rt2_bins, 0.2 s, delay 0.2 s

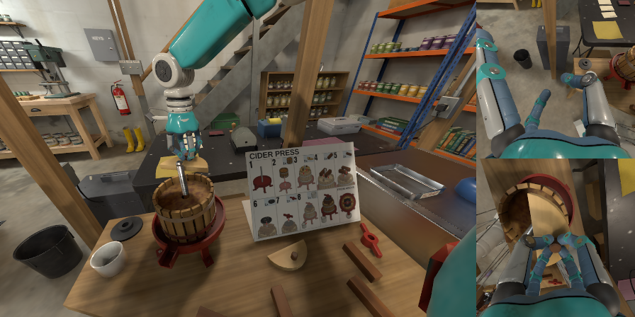R 562 -172 1008, -2 3 -100, 3 -100 -3, 13, tips 0 -13 123, 13 0 123, 0 13 123, -13 0 123. L 478 371 1130, 76 -28 -59, 14 -81 57, 27, tips 0 20 123, 96 0 109, 0 -21 123, -96 0 109. Base. Head -36 30. Camera 149 -53 1231, 70 -51 -50, -59 -81 0

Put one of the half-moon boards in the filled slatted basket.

0 128 128 127 128 128 127 255 128 128 128 128 128 128 128 128 129 128 128 129 128 128 128 128 128 128 200 128 128 128 128 128 128 128 128 128 128 128 128 128 128 128 128 128
